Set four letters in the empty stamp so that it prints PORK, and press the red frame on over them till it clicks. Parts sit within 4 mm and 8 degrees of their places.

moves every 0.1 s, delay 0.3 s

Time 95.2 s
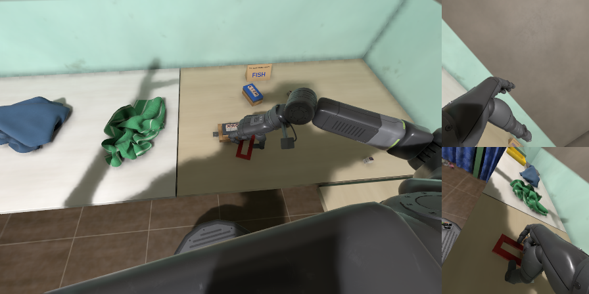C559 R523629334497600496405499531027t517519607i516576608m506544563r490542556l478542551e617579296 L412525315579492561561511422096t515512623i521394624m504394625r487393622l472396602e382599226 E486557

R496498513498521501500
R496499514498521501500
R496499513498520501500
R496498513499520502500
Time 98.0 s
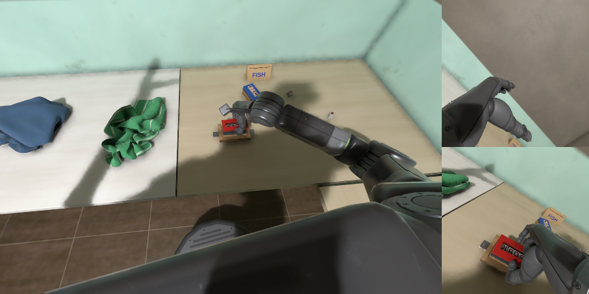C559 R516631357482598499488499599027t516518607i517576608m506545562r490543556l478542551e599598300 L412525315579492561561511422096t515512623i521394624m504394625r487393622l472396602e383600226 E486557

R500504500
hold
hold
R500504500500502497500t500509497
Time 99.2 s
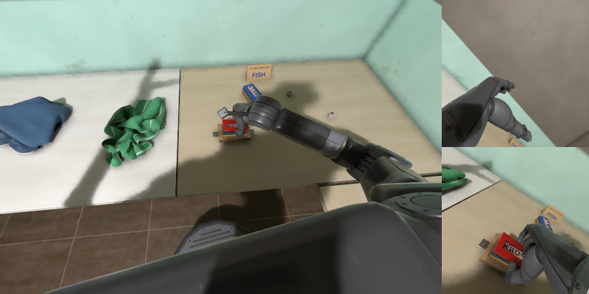C559 R516635357485599500491499600030t515516607i517578607m506545562r490543556l478542551e597600300 L412525315579492561561511422096t515512623i521394624m504394625r487393622l472396602e382600226 E486557

Ri499503504r500498506l500499503
Ri499500501m500500506r500499504l501498506
R501499500500500499500m500500506l501499504
R500498501500500495500r500498503
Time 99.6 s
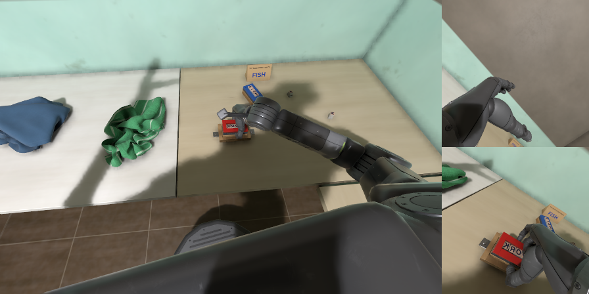C559 R516635357485599500491499600038t515511613i516584614m506544567r490541559l478541553e597600300 L412525315579492561561511422096t515512623i521394624m504394625r487393622l472396602e382600226 E486557

R499496501501500492500m500500503r500498503l500500502
R499496501501499490500r500499503
R500496500500499490500
Rr500501501l501500501
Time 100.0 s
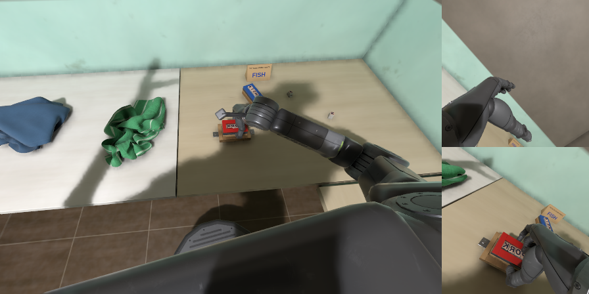C559 R516635357490600500491499600038t515510614i515583614m506544573r490539563l478540557e595600301 L412525315579492561561511422096t515512623i521394624m504394625r487393622l472396602e382599226 E486557

R500499500500500498500r500501501
Rr500501501
Rt500503496i500497496m500500501l500499501
Rt502508493i502492493
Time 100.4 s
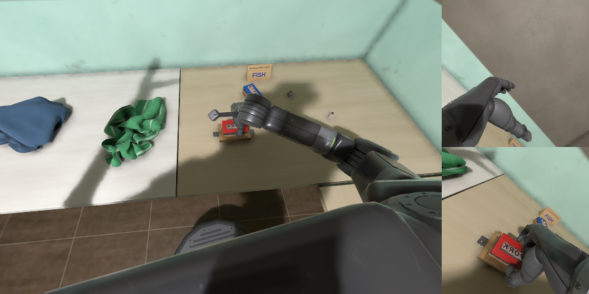C559 R516634357500600500490500599038t515510614i515583614m506544574r490540565l479540559e592600304 L412525315579492561561511422096t515512623i521394624m504394625r487393622l472396602e383599226 E486557

Rt502512494i502488494
Rt502510496i502490497
Rt501510499
Ri500495500
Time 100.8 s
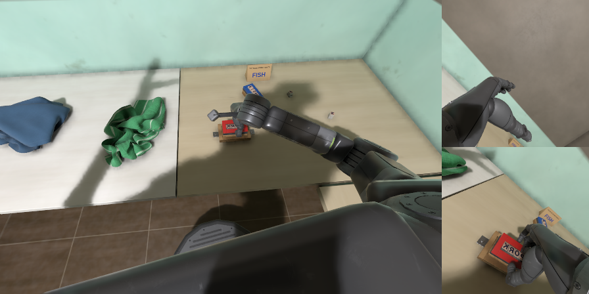C559 R516634357500600500490500599026t516518608i517575608m506544574r490540566l478539560e592600304 L412525315579492561561511422096t515512623i521394624m504394625r487393622l472396602e382600226 E486557

Rt500496500i500499500m500500499
Rt500499499i501495499m500500498r500500498l501501498
Ri500498500m500499500r500500501l501500500
Rt501503500r500500501
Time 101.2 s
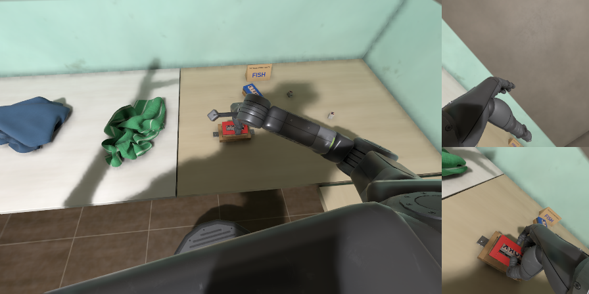C559 R516634357500600500490500599015t517526607i517568608m506544574r490540566l478539560e592600304 L412525315579492561561511422096t515512623i521394624m504394625r487393622l472396602e382600226 E486557

Rt500501500i500499500m500500501r500500501
Rt500504499i501495498m500500498r500500498l500500498
R501500500t500501500i500499500m500501500r500500499l500501500
R501503500t500501501i499502501m500500501r500500501l500500501
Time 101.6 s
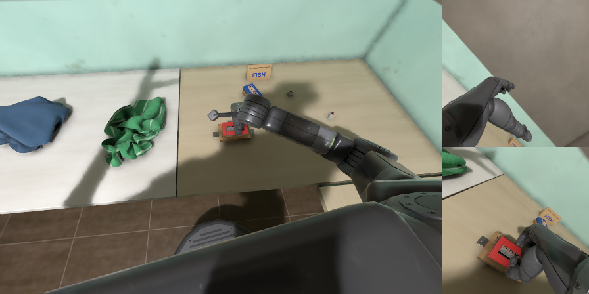C559 R516634357500600500490500599013t517526606i517565607m506543574r490540566l479539560e592600304 L412525315579492561561511422096t515512623i521394624m504394625r487393622l472396602e383600226 E486557

R501507500r500500501l500500501
R500510500
R500511499
R501510500
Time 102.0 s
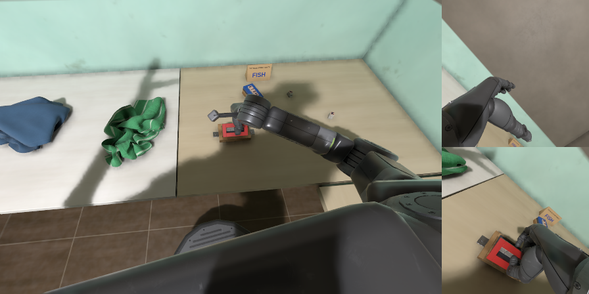C559 R516635357499600500490500599012t517528607i517565608m507543574r490540566l479539560e592600304 L412525315579492561561511422096t515512623i521394624m504394625r487393622l472396602e383600226 E486557

R501509500
R501510500
hold
Rt501499501
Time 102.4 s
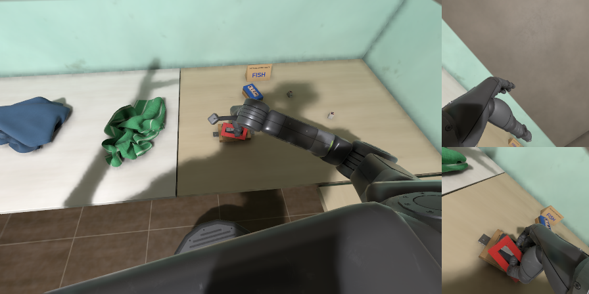C558 R516637358499600501490499599011t517528606i517566607m507543574r490540566l479539560e592601303 L412525315579492561561511422096t515512623i521394624m504394625r487393622l472396602e383600226 E486557

hold
Ri500501502
R501511500t501499502
R501514500t501498502
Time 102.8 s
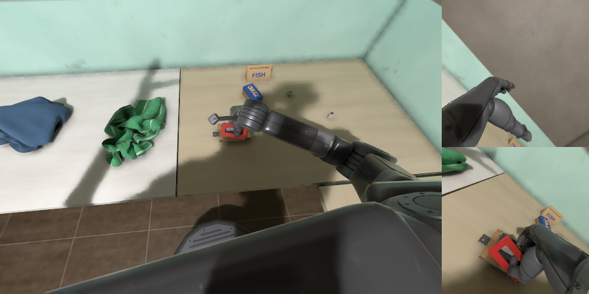C558 R516637358499600501490499599011t517528605i518566607m507543574r490540566l479539560e592601303 L412525315579492561561511422096t515512623i521394624m504394625r487393622l472396602e383600226 E486557

R501516500
Ri499501503
hold
Rt501501501i500499501m500500499
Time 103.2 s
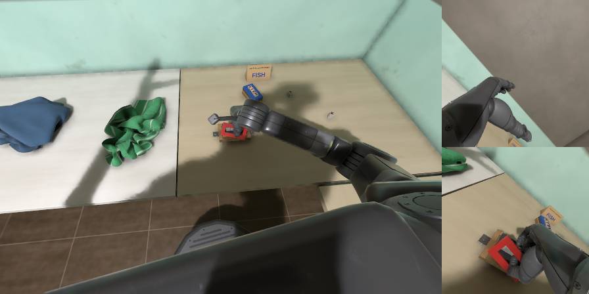C558 R516638359499600502490498599011t517528605i518566606m507543574r490540566l479539560e592601304 L412525315579492561561511422096t515512623i521394624m504394625r487393622l472396602e382600227 E486557

Rt501505500i501496499m500500497r500500497l500500497
Rt501508499i501493498l501500497
R502510499i501494499m500500497r500500497
R502504499m500500497r500500497l501501497
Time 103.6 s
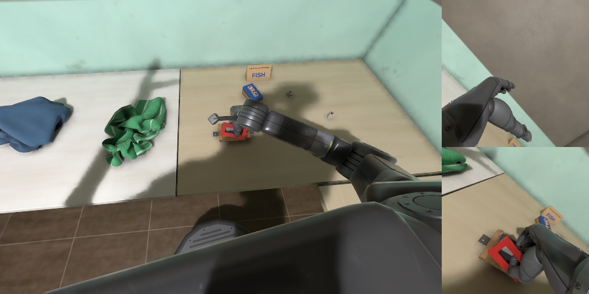C558 R516638359499600502490498599010t517529604i518564605m507543573r490540565l479539559e591601304 L412525315579492561561511422096t515512623i521394624m504394625r487393622l472396602e382600227 E486557

R502499500t502504501i500498501m500500497
R502494500t501502501i500499502m500500497r500500497l500500498
R502489500i500500501m500500497r500500497l500500498
R501487500i500499500r500500498
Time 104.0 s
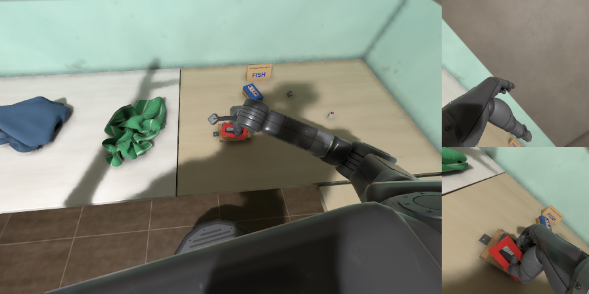C559 R516637357499600500490500599005t517532605i518561605m507544569r490540561l479540555e592601303 L412525315579492561561511422096t515512623i521394624m504394625r487393622l472396602e383599226 E486557

R500491500t500500499i500499499m500500501r500500501l500501500
Rt500499500i500500499l500500501
Rt500498500i500501499
Rt500497501i500502500
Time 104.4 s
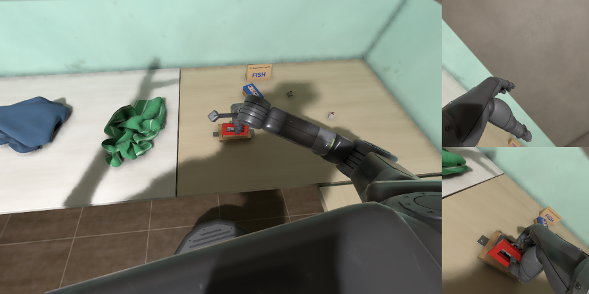C559 R516634357500600500490500599005t518533605i518562607m507544567r490540559l479540553e592600304 L412525315579492561561511422096t515512623i521394624m504394625r487393622l472396602e382599226 E486557

Rt500497501i500503500
Rt499494500i499506500m500500501r500500501l501500501
Rt498489502i498511501m500500503r500500503l500500502
Rt497485505i497515507m500500504r500501503
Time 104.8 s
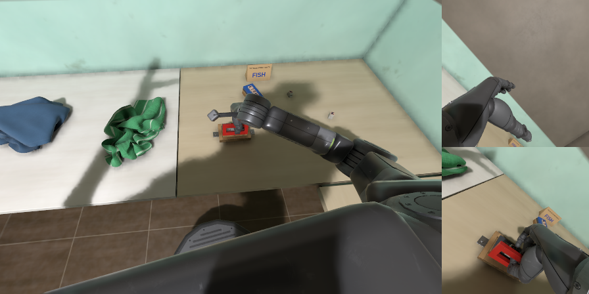C559 R516634357500600500490500599009t518529606i518564606m507544568r490540560l478540554e591600304 L412525315579492561561511422096t515512623i521394624m504394625r487393622l472396602e382599226 E486557

Rt497487507i498513508m500500504r500501503l500500502
Rr500500502
Rr500500502l500500502
R501500500i500501500
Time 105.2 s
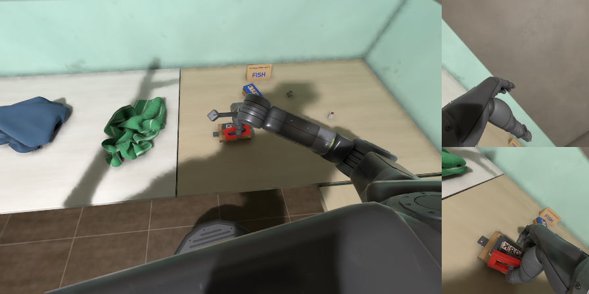C559 R516634357500600500490500599032t515514611i515580613m507544573r490541563l478540557e591600304 L412525315579492561561511422096t515512623i521394624m504394625r487393622l472396602e382599226 E486557

R501504500t501500500m500500501
R501507500t502503496i500498496r500500501l501499501
Rt502505493i501495493l501499501e501499500
R501502500t501502498
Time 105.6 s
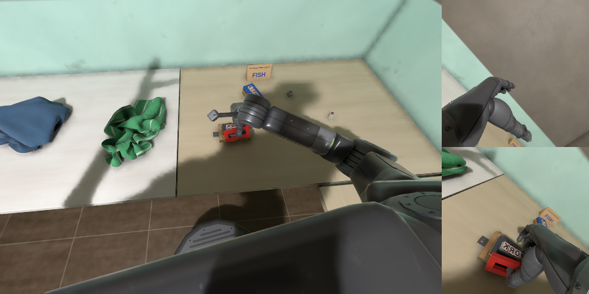C559 R516634357500600500490500599037t514511613i515582614m507544574r490541565l478540558e592600304 L412525315579492561561511422096t515512623i521394624m504394625r487393622l472396602e383599226 E486557

Rt500498502i501496497
Ri500495500
Ri500495500
Ri501495500
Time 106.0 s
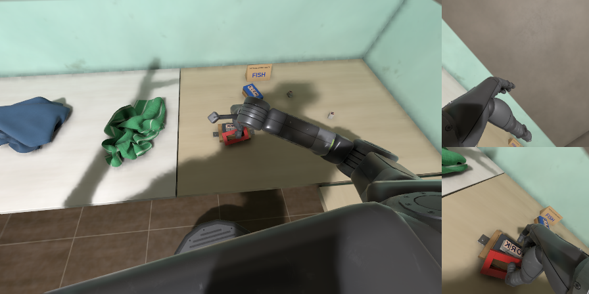C559 R516636357500600500490500599032t516513610i516577607m507544574r490540566l479539559e592600303 L412525315579492561561511422096t515512623i521394624m504394625r487393622l472396602e383600226 E486557

Rt500500501i501495500
Ri501495500
Ri501495500
Ri500495500
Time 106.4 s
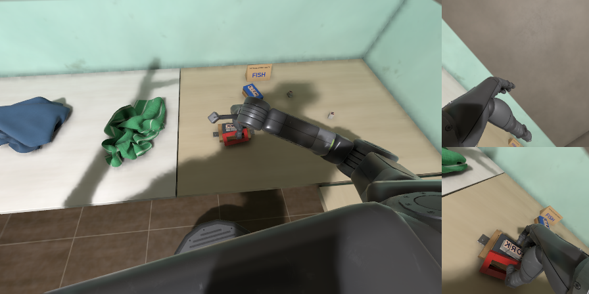C559 R516636357500600500490500599031t515511612i517571607m507544574r490540566l479539559e592600303 L412525315579492561561511422096t515512623i521394624m504394625r487393622l472396602e383600226 E486557

Ri500495500
Ri500495500
Ri501495500
Ri500498500
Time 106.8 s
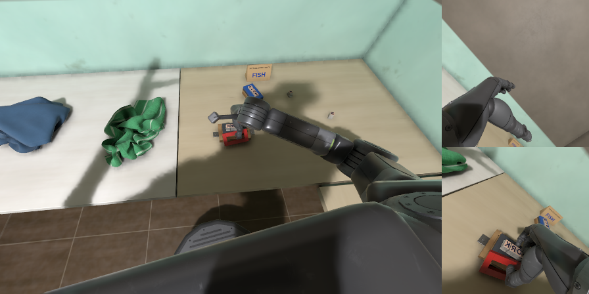C559 R516636357500600500490500599028t515511612i518564608m507544574r490540566l479539559e592600303 L412525315579492561561511422096t515512623i521394624m504394625r487393622l472396602e383600226 E486557

Rt500504498i500499499m500500499r500500499
R500500500t500508498i500497498m500500497r500500497l500501498
Rt500511498i501494497l500500497
Rt500507499i501495498m500500497r500500497l501500497
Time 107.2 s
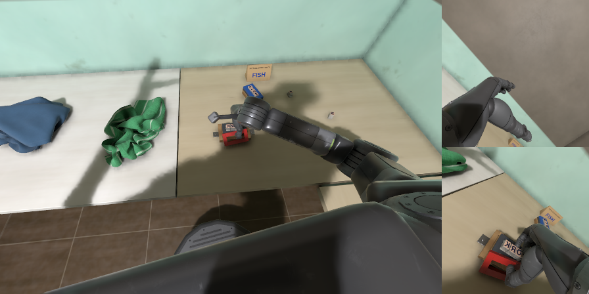C559 R516636357500600500490500599026t515512612i518561608m507544574r490540566l479539559e592600303 L412525315579492561561511422096t515512623i521394624m504394625r487393622l472396602e383600226 E486557

Rt500502500i500498500m500500497r500500497l501500498
Ri500498499m500500497l500501498
Rm500500497r499501498
hold
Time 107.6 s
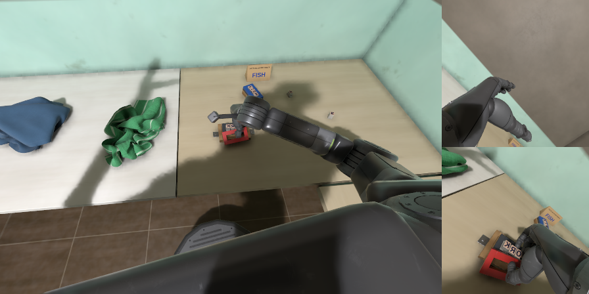C559 R516635357499600500490500599020t515517611i518560607m507544570r491540562l479539556e592600304 L412525315579492561561511422096t515512623i521394624m504394625r487393622l472396602e383600226 E486557

hold
hold
Rm500500501
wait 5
Rt501500500
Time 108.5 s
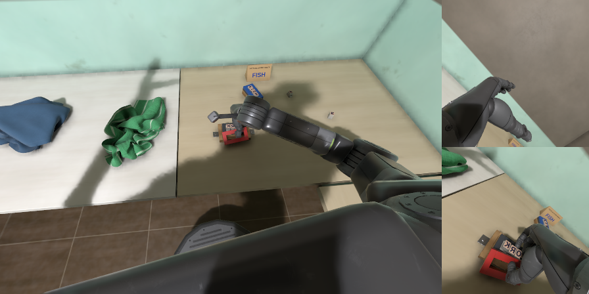C559 R516635357499600500490500599020t515517611i518560607m507544568r490541560l479540555e592600304 L412525315579492561561511422096t515512623i521394624m504394625r487393622l472396602e383600226 E486557

hold
hold
hold
hold
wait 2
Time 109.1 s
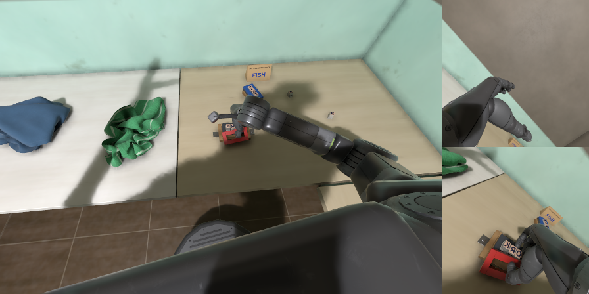C559 R516635357499600500490500599021t515516611i518560607m507544568r490541560l479540555e592600304 L412525315579492561561511422096t515512623i521394624m504394625r487393622l472396602e383600226 E486557

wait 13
R501499501
R501497501
R501496501t501501499i501497499
Rt500502499
Rt499502498i500499500m500500499
Rt500507495i500494499
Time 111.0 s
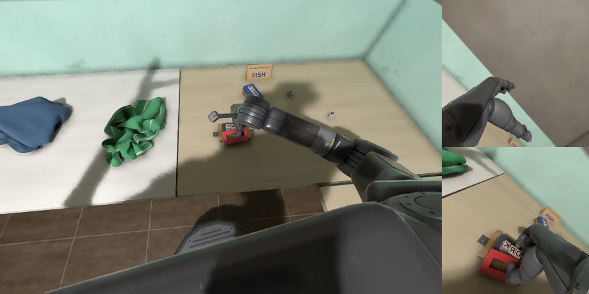C559 R516635357500600500490500599020t516516611i518559606m507544568r490541560l479540555e592600304 L412525315579492561561511422096t515512623i521394624m504394625r487393622l472396602e383600226 E486557

Ri501493499r500501499l500500499
Rt501507496i502492497m500501499r500501498
R500500500i502490495m500501498l500501498
Ri501490495m500501498r500501498
